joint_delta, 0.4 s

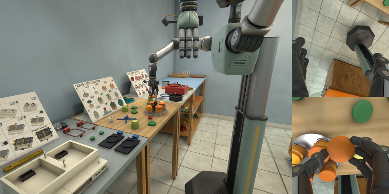R joints 97 36 -120 89 -63 6 -104, 564 -246 109, 0 1 -100, -38 -92 -1, 49, tips 0 -32 144, 23 27 146, 0 35 146, -23 23 146. L joints 8 136 6 120 -75 47 -145, 367 423 461, 0 0 -100, 0 -100 0, 126, tips 0 76 145, 23 -74 147, 0 -74 147, -23 -74 147. Torso joints 864. Base. Camera 437 1074 466, 14 -95 -27, -99 -14 -2

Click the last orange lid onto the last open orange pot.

R541364454432535578212485t500529490i500482495m500482497r500484495 L502502500498498503498500 T498
